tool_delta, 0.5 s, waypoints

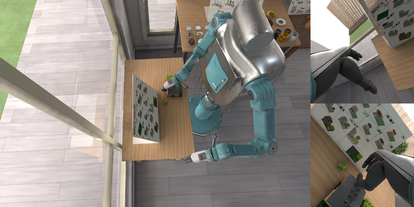R 74 1217 599, 0 100 2, -98 1 -21, 13, tips 18 28 106, 17 67 108, 6 44 74. L 208 1050 81, 0 100 0, 97 0 26, 96, tips 15 12 123, 21 -106 124, 4 -106 125. Base. Camera 1332, -2 93 37, 100 2 0

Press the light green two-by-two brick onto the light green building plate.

R538538575499502496500t500500500i500499500m500500499 L500500500500500500500 B500500500
